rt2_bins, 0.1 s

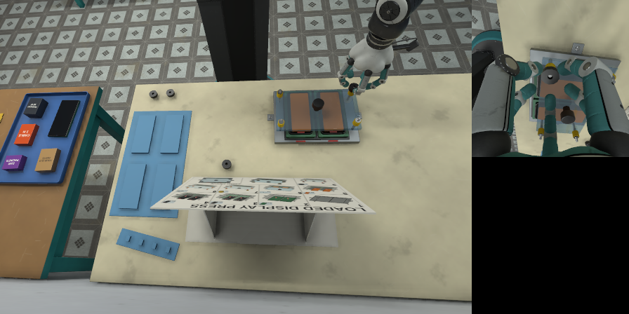R 420 395 105, 0 0 -100, 68 -73 0, 44, tips 0 -30 146, 28 -9 147, 18 24 146, -18 24 147, -29 -9 146. Base. Camera 930 109 739, -39 -10 -92, -3 99 -10

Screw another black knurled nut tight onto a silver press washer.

0 128 128 128 128 128 167 183 128 128 128 128 128 128 128 128 128 128 128 128 128 128 128 128 128 128
